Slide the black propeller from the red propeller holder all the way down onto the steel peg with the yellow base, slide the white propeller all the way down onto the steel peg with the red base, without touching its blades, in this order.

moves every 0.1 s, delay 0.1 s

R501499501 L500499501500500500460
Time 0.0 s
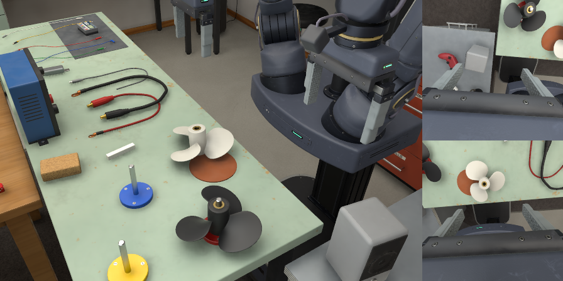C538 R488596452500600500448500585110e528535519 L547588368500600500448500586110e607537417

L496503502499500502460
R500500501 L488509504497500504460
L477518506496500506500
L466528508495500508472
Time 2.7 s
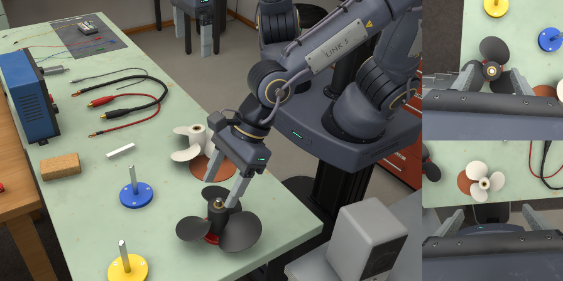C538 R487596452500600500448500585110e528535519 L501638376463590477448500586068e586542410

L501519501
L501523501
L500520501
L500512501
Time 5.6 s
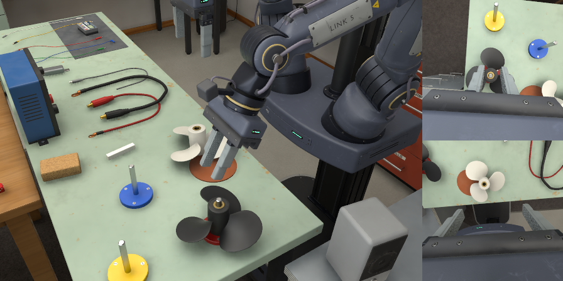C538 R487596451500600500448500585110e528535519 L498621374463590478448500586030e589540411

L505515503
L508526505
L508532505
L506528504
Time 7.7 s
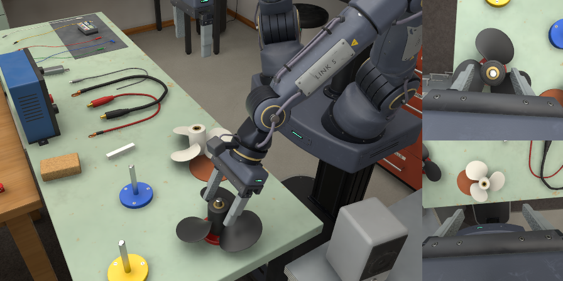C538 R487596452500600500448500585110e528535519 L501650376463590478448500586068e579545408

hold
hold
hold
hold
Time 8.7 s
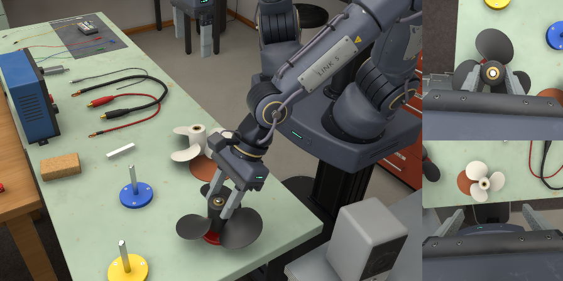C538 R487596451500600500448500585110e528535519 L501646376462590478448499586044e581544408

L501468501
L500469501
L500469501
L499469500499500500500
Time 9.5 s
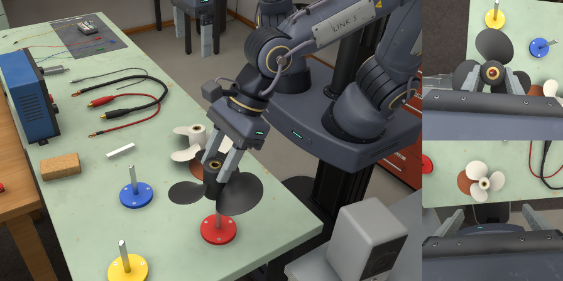C538 R488596452500600500448500585110e528535519 L498621374462590477448500586044e589540412

L456499473
L456498474
L456498474
L456499474
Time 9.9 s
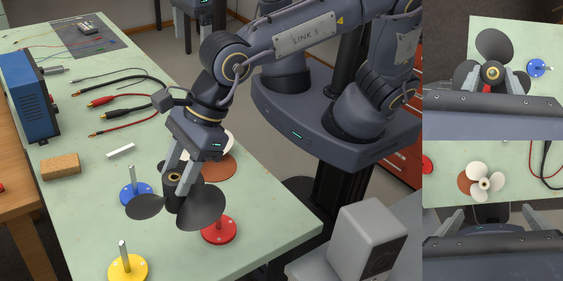C538 R487596451500600500448500585110e528535519 L479620363463590478448500586044e572549405

L459504476
L464508479
L476512485
L489513493
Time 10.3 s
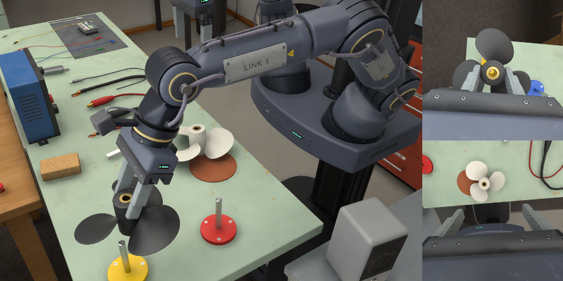C538 R487596451500600500448500585110e528535519 L461622352463590478448500586044e554565401

L497507498
L500501500
hold
hold
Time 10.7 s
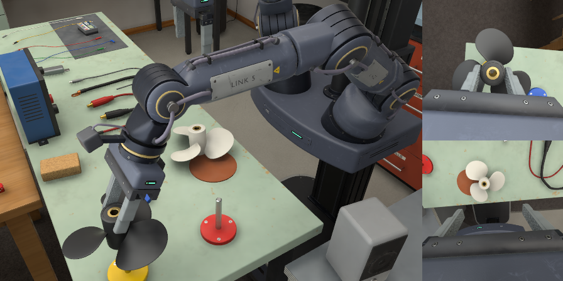C538 R487596452500600500448500585110e528535519 L458626350462590477448500586044e550569400

L501501502501500500500
L501504502501500499500
L501507501
L500508501
L501514501
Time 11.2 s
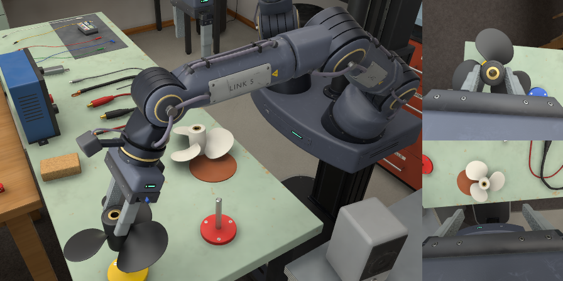C538 R487596451500600500448500585110e528535519 L458628350463590478448500586044e550570399

L501521501
L501527501
L501530501
L501530501
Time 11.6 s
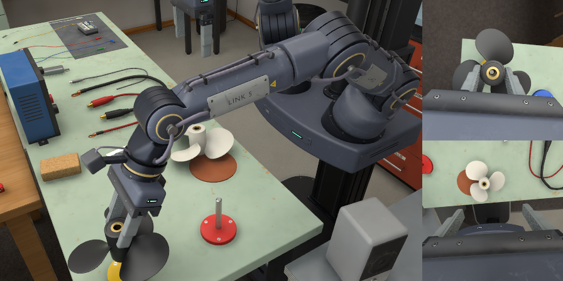C538 R487596451500600500448500585110e528535519 L458637350463590478448500586045e549572398

L501527501
L500517501
L500509501500500500524
L500504501
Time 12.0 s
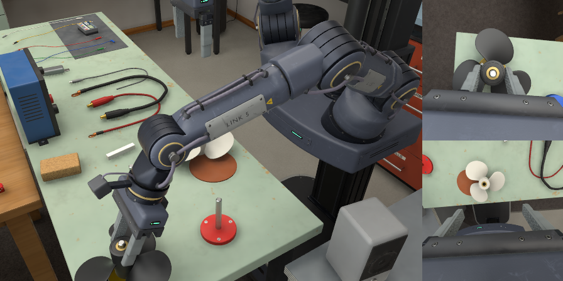C538 R487596451500600500448500585110e528535519 L458649350463590478448500586044e548575397

hold
hold
hold
L501499501
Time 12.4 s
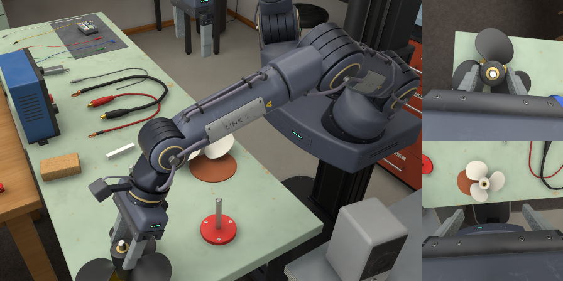C538 R487596452500600500448500585110e528535519 L458650350463590478448500586058e548576397

hold
hold
hold
R500507499497498502460 L501493501
R500516497495495504460 L501486501
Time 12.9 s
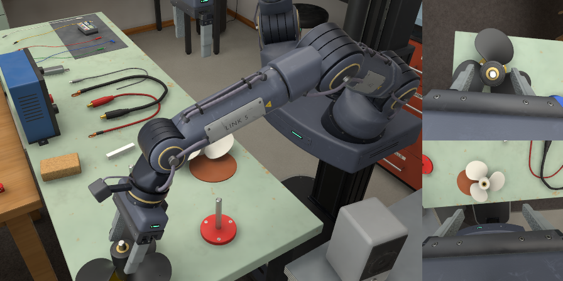C538 R487596452500600500448500585110e528535519 L458650350463590478448500586068e548575397

R501527494493493505460 L500476501
R501536492491492506500 L502469501
R500542491490491507465 L509461498
R501544491489490508500 L519457495
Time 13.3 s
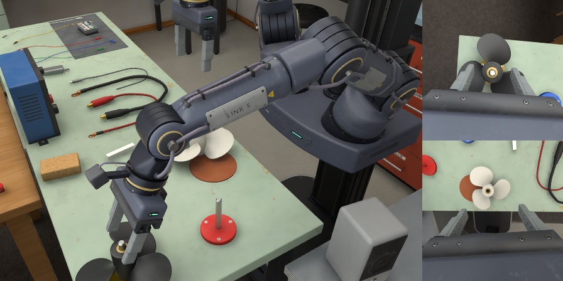C538 R487607449494599490440504580089e529535522 L458641350463590478448500586068e549572398

R501544491489490508500 L533464490
R501541493490491507500 L545478487e538475492
R501539494491492506500 L551484485e543477492
R501535496492493506500 L552486485
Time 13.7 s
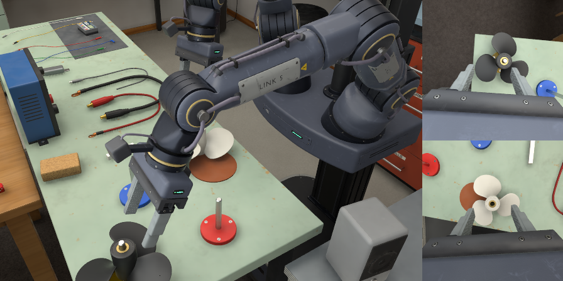C538 R487627445486595474429508569068e527535523 L472627346463590478448500586068e561562397

R500528498494495504500 L552486485
R500518500497497502500 L551486485
R500509501 L552486485
L553486485
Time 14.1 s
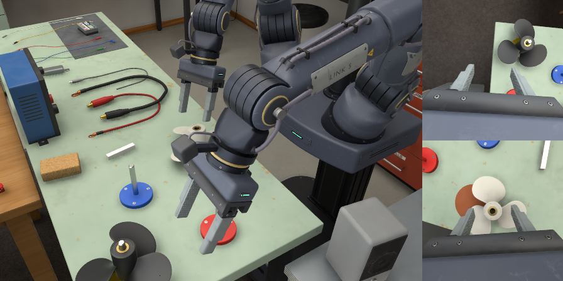C538 R487639443482592465423510563068e524536519 L494621339463590478448500586068e580553396

R501500501 L553486484
L552486484
L550487485
R500499501 L550487486
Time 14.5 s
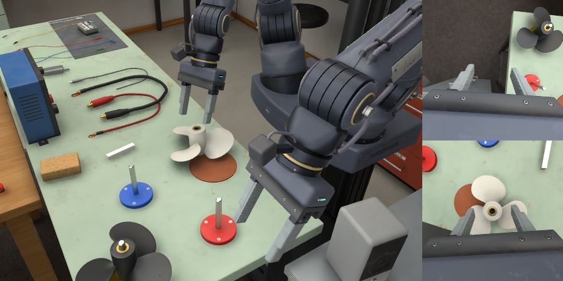C538 R487640443482592464423509563068e524537519 L519615331463590478448500586068e597547399

L539489490
L526492493
L511496497
L504499500
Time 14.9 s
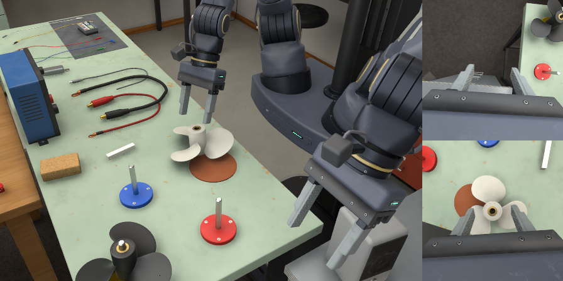C538 R487640443482592465423509563068e524537519 L533611327463590478448499586068e602545401

hold
hold
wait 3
R501499502 L500498502
hold
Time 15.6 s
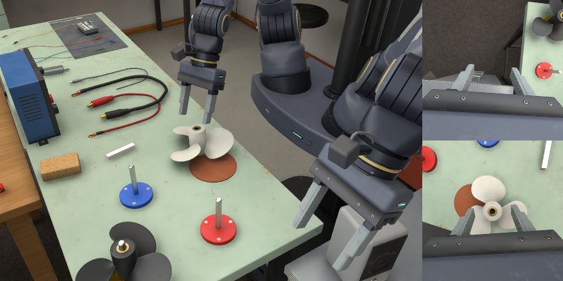C538 R487640443482592465423509563068e524537519 L534611326463590478448500586068e602545402

hold
hold
R501505501
R501513501
R502520500
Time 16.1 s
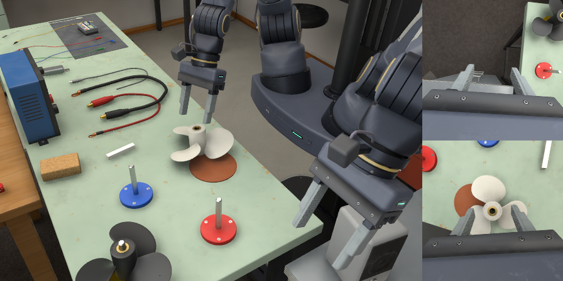C538 R488642443482592464423509563068e524537517 L534611326463590478448500586068e602545402

R502523500
R502520500
R501513500
R501506501
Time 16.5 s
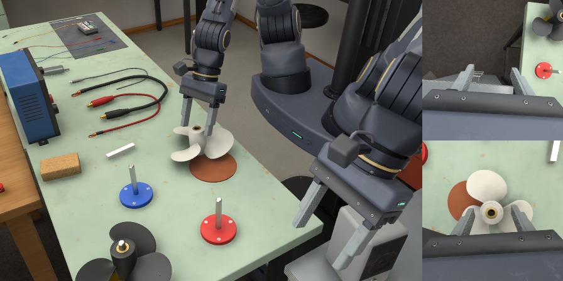C538 R488650443482592465423509563068e522539512 L534611326463590478448500586068e602545402

hold
hold
R500499501499499500462
hold
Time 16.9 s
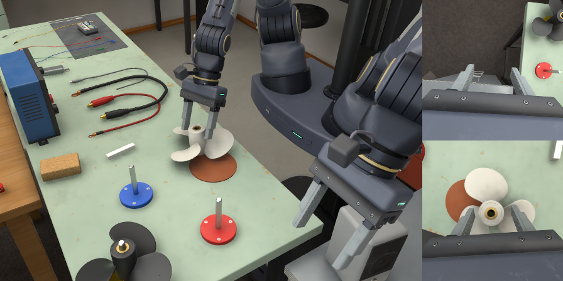C538 R488652443482592465423509563068e521539511 L534611326463590478448500586068e602545402

hold
hold
hold
hold
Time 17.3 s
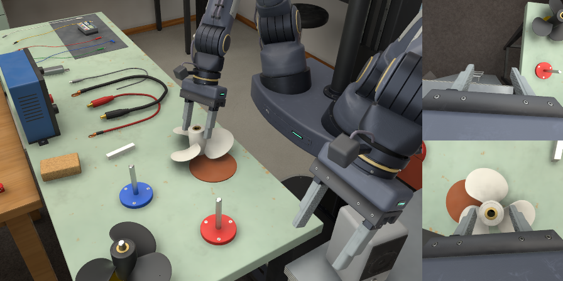C538 R488652442483592464422510562047e521540511 L534611326463590478448500586068e602545402

hold
hold
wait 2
R500490501
R500478501
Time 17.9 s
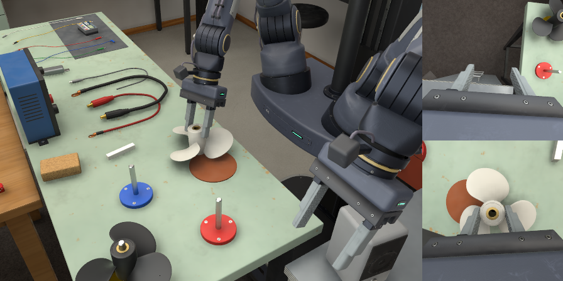C538 R488651443483592464422510562044e521540511 L534611326463590478448500586068e602545402

R501461498500500501500
R502449495
R503447486500500501500
R505450476501501501500
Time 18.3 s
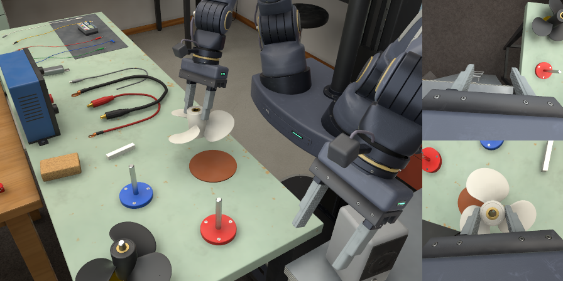C538 R489631440482592465422509562044e527535521 L534611327463590478448500586068e603545402

R508462463501500501500
R510473453501500502500
R511486448501500502500
R511494448501500502500
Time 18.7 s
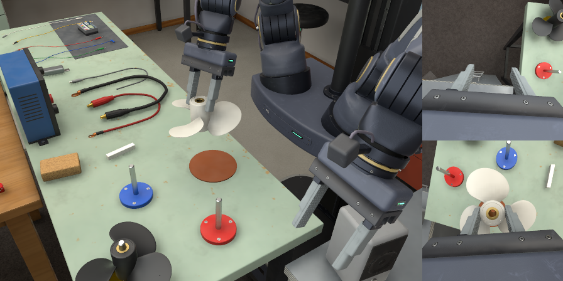C538 R492620423480592467422505563044e529536513 L534611326463590478448500586068e602545402

R510497448
R511498446501500502500e508522451
R511498446501500502500e509527450
R512499447
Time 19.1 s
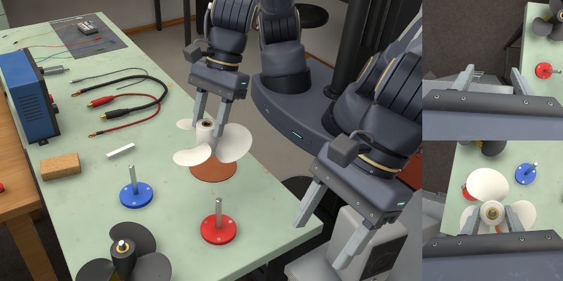C538 R497620400478593470422502563044e532544493 L534611326463590478448500586068e603545402

R510502450500500501500
R508506456500500501500
R506512469
R503513486
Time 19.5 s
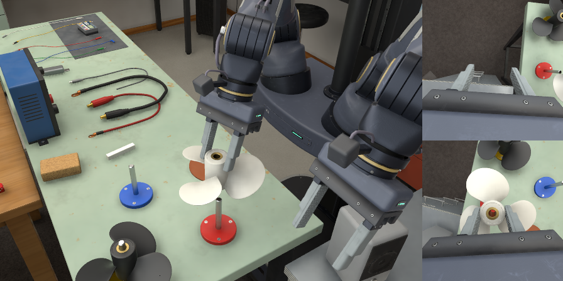C538 R501623379477593472422500563044e534560473 L534611326463590478448500586068e603545402

R501507496
hold
hold
R500498502500500501500
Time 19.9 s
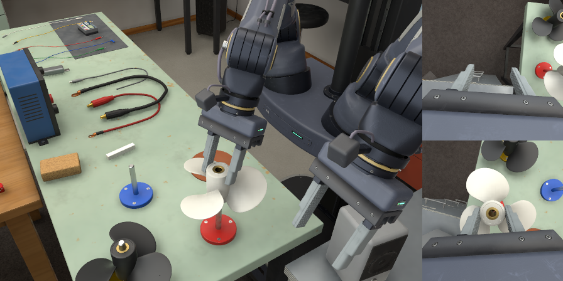C538 R501626376477593471422501563044e534564469 L534611326463590478448500586068e603545402

hold
hold
R501500502
R502503501
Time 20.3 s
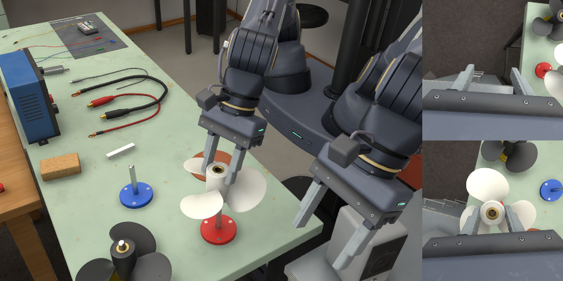C538 R501626376476593471422500563044e534564469 L534611326463590478448500586068e603545402

R502506501
R501508502
R501513502
R500520502
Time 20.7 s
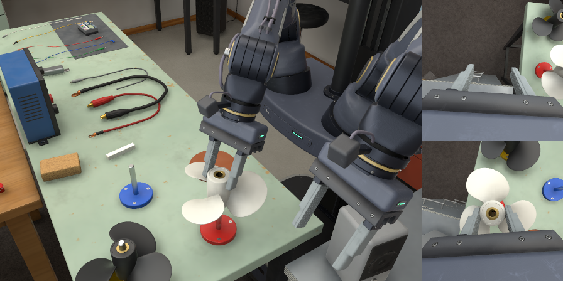C538 R502631376476593471422500563044e534564469 L534611326463590478448500586068e603545402

R500526502
R500529502
R500528502
R500526502
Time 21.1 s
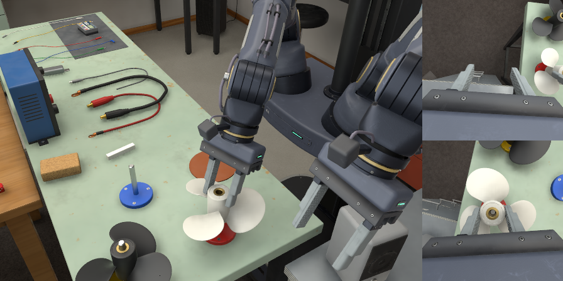C538 R502642376477593471422500563044e534566467 L534611326463590478448500586068e603545402

R500517502
R500509502500500500523
R500503502
hold
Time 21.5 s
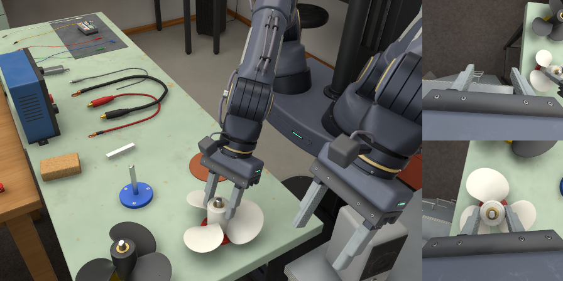C538 R502649376477593471422500563044e534569465 L534611326463590478448500586068e603545402

hold
hold
hold
R501499501
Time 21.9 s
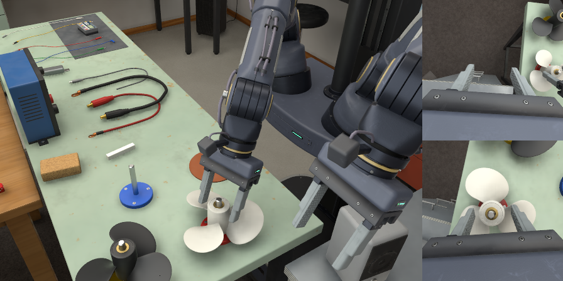C538 R502650376477593471422500563067e534569465 L534611326463590478448500586068e603545402

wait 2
R501494501
R500487501
R500477501
R501470502
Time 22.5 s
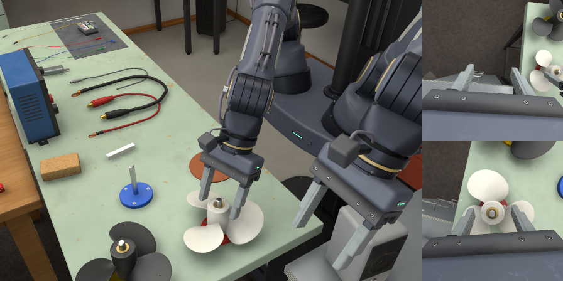C538 R502646376477593471422500563067e534568466 L534611326463590478448500586068e603545402

R502464505
R503461510
R506464518
R508471524
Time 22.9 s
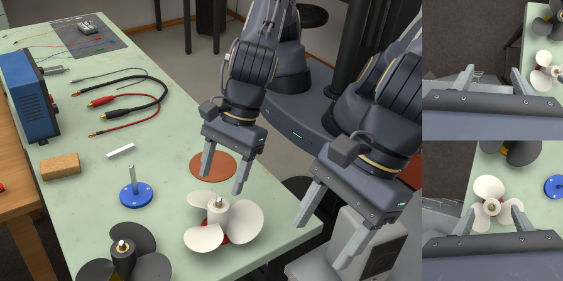C538 R503631379477593470422500563067e535563470 L534611326463590478448500586068e603545402

R507480523
R505488517
R503495510
hold
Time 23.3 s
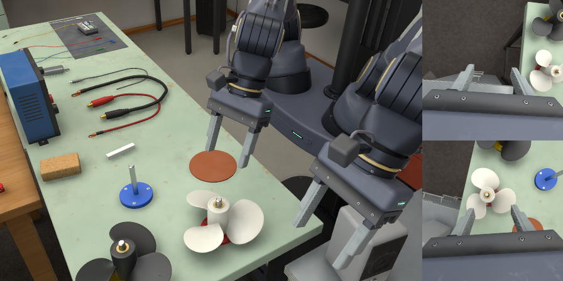C538 R505623387477593470422500563067e537553479 L534611326463590478448500586068e603545402

hold
hold
hold
hold
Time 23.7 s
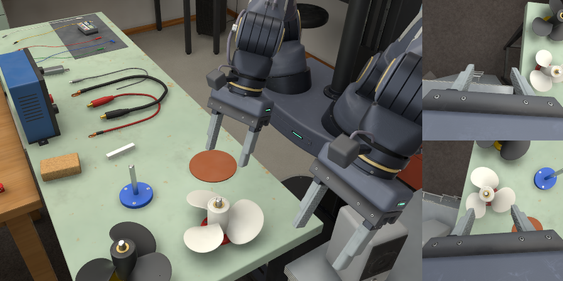C538 R505623387477593471422500563067e537553479 L534611326463590478448500586068e602545402

hold
hold
hold
hold
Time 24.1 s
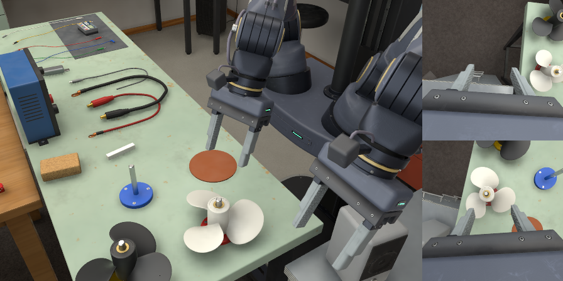C538 R505623387477593471422500563067e537553479 L534611326463590478448500586068e602545402

done
